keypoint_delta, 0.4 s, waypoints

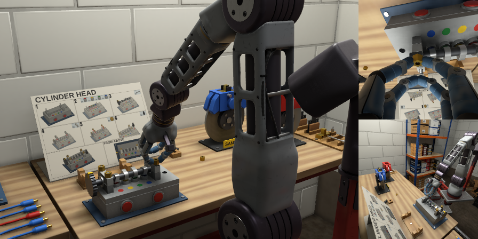R -78 449 1062, -20 87 45, -91 0 -41, 10, tips 19 -13 146, 18 13 146, -18 4 143, -18 -6 143. Base. Camera 591, 0 30 95, 100 1 0

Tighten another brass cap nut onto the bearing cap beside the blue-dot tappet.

R483499496536502498551502520t499533479i499456469m500464472r500536472 B500500500
